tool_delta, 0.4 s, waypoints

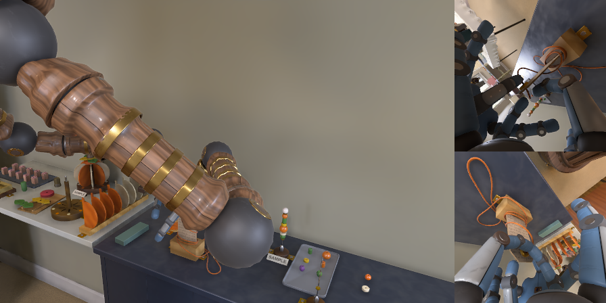R -120 593 1016, -37 85 37, -78 -50 38, 0, tips 0 -6 164, 115 0 177, 0 8 165, -116 0 177. L -93 588 1047, 54 62 -56, -57 76 29, 18, tips 0 19 163, 146 0 157, 0 -18 163, -146 0 158. Base. Camera 746, 1 35 94, 100 -3 0

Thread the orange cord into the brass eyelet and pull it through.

R491500500500499502500t500519482i501500500m500472474r500500501 L500500500500500500500t500500500i500500500m500500500r499500500 B500500500
